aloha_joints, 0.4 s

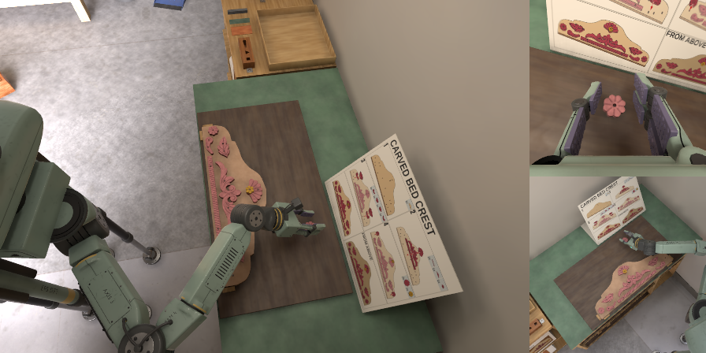R joints 55 96 -88 117 -129 58 49, 853 75 66, 78 18 -60, 36 -91 20, 45. Torso joints 577. Base. Camera 687 -245 1004, 2 44 -90, 100 2 3
[0.953, 1.672, -1.532, 2.036, -2.259, 1.009, 0.854, 0.37, 0.577, 0.000, 0.000, 0.000]

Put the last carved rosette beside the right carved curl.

[0.945, 1.634, -1.574, 2.037, -2.323, 1.013, 0.878, 0.37, 0.577, 0.000, 0.000, 0.000]
